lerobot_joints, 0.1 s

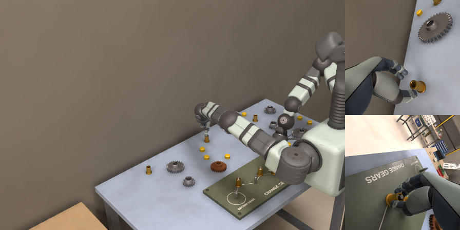R joints 114 26 56 132 21 -2 -94, 298 8 48, 3 2 -100, -24 97 1, 13, tips 13 25 104, 20 50 105, 5 50 105, -8 36 47. L joints 101 1 38 42 13 -32 -56, 691 29 56, 0 -1 -100, -71 70 -1, 35, tips 12 -16 105, 20 -63 106, 5 -63 105, -8 -34 55. Torso joints 727. Base. Camera -586 1197 1209, 68 -52 -52, -63 -77 -6
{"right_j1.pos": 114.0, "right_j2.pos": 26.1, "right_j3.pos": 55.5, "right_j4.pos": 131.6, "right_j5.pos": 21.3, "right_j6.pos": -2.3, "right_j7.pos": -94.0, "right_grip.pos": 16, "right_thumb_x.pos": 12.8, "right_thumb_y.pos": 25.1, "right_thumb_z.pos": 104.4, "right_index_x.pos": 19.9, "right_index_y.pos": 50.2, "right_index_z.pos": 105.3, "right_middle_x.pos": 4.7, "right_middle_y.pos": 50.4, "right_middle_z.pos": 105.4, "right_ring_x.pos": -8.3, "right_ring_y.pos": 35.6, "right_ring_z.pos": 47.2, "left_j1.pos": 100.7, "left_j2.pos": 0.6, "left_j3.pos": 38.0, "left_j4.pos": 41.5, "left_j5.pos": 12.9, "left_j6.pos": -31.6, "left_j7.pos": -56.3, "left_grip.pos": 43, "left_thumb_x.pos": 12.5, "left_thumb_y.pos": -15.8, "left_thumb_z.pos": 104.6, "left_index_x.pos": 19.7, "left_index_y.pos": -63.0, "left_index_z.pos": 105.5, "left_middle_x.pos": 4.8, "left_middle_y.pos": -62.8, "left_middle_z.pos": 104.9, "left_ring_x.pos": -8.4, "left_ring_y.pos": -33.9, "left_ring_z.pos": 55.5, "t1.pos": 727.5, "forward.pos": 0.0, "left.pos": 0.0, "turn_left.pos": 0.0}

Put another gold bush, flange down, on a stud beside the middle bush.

{"right_j1.pos": 113.2, "right_j2.pos": 25.9, "right_j3.pos": 55.0, "right_j4.pos": 131.3, "right_j5.pos": 20.9, "right_j6.pos": -1.6, "right_j7.pos": -94.8, "right_grip.pos": 0, "right_thumb_x.pos": 12.7, "right_thumb_y.pos": 36.2, "right_thumb_z.pos": 100.4, "right_index_x.pos": 18.9, "right_index_y.pos": 44.5, "right_index_z.pos": 103.6, "right_middle_x.pos": 4.6, "right_middle_y.pos": 45.1, "right_middle_z.pos": 103.0, "right_ring_x.pos": -8.3, "right_ring_y.pos": 36.1, "right_ring_z.pos": 47.2, "left_j1.pos": 100.7, "left_j2.pos": 0.7, "left_j3.pos": 38.0, "left_j4.pos": 41.5, "left_j5.pos": 12.8, "left_j6.pos": -31.6, "left_j7.pos": -56.3, "left_grip.pos": 43, "left_thumb_x.pos": 12.6, "left_thumb_y.pos": -15.8, "left_thumb_z.pos": 104.3, "left_index_x.pos": 19.4, "left_index_y.pos": -62.3, "left_index_z.pos": 104.8, "left_middle_x.pos": 4.8, "left_middle_y.pos": -62.6, "left_middle_z.pos": 104.9, "left_ring_x.pos": -8.4, "left_ring_y.pos": -34.0, "left_ring_z.pos": 55.0, "t1.pos": 727.5, "forward.pos": 0.1, "left.pos": 0.0, "turn_left.pos": 0.0}
